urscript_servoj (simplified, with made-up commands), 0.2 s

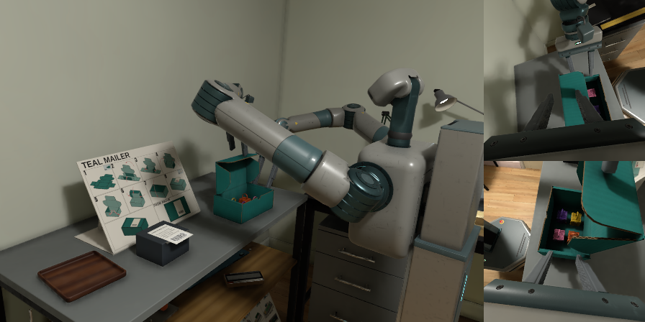R joints 107 42 -108 102 -61 59 -41, 602 -118 868, -1 46 -89, 100 3 0, 59. L joints 120 22 -107 89 -58 60 -30, 657 -22 1020, 17 -42 -89, -99 -3 -17, 56. Torso joints 542. Camera -250 1096 1369, 60 -75 -27, -77 -63 5
right: servoj([1.8675, 0.7257, -1.8937, 1.7833, -1.0718, 1.0240, -0.7077])
right: rq_move(138)
left: servoj([2.1012, 0.3809, -1.8665, 1.5457, -1.0171, 1.0452, -0.5242])
left: rq_move(144)
set_torso([0.542])

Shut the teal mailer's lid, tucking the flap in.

right: servoj([1.8610, 0.7132, -1.9167, 1.7879, -1.1052, 1.0109, -0.6827])
left: servoj([2.1004, 0.3831, -1.8689, 1.5555, -1.0209, 1.0396, -0.5181])
set_torso([0.540])
